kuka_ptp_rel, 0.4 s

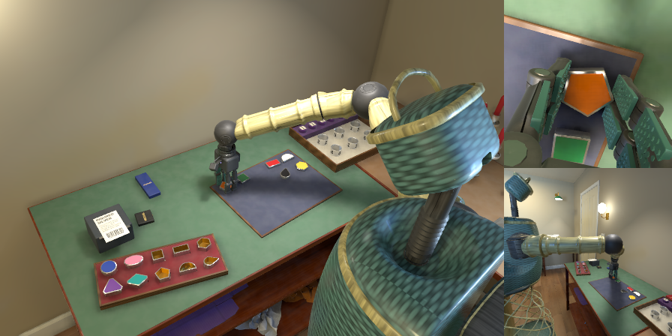R joints 96 37 63 85 97 68 -39, 839 -218 28, -1 0 -100, 100 -9 -1, 46. Torso joints 643. Camera -117 576 1156, 55 -53 -65, -67 -75 4

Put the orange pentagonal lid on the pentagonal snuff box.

PTP_REL {A1 1.10, A2 0.33, A3 0.14, A4 0.93, A5 0.39, A6 0.78, A7 0.39}
GRIP(38.0)
